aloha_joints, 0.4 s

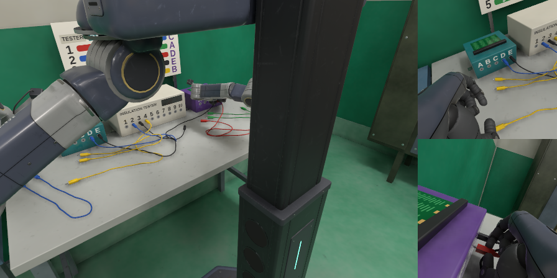R joints 27 45 -56 44 -30 -77 123, 632 -439 37, 38 -39 -84, -4 -91 41, 0, tips 15 36 106, 18 56 109, 6 45 63, -10 43 56, -22 42 51. L joints 94 67 -91 98 91 -56 0, 445 339 154, -3 -41 -91, -100 9 0, 12, tips 17 -28 106, 17 -66 108, 6 -43 74, -10 -40 66, -21 -39 60. Torso joints 663. Base. Camera -343 361 532, 69 -52 -50, -62 -79 -3
[1.640, 1.169, -1.583, 1.713, 1.593, -0.970, 0.000, 0.12, 0.017, -0.028, 0.106, 0.017, -0.066, 0.108, 0.006, -0.043, 0.074, -0.010, -0.040, 0.066, -0.021, -0.039, 0.060, 0.469, 0.782, -0.972, 0.772, -0.528, -1.339, 2.143, 0.00, 0.015, 0.036, 0.106, 0.018, 0.056, 0.109, 0.006, 0.045, 0.063, -0.010, 0.043, 0.056, -0.022, 0.042, 0.051, 0.663, 0.000, 0.000, 0.000]

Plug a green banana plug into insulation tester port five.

[1.631, 1.169, -1.583, 1.705, 1.592, -0.969, 0.001, 0.12, 0.017, -0.027, 0.106, 0.017, -0.066, 0.108, 0.006, -0.043, 0.074, -0.010, -0.040, 0.066, -0.021, -0.039, 0.060, 0.400, 0.834, -0.948, 0.664, -0.507, -1.316, 2.177, 0.00, 0.020, 0.057, 0.093, 0.023, 0.035, 0.093, 0.006, 0.045, 0.063, -0.011, 0.043, 0.056, -0.021, 0.041, 0.051, 0.663, 0.000, 0.000, -0.001]
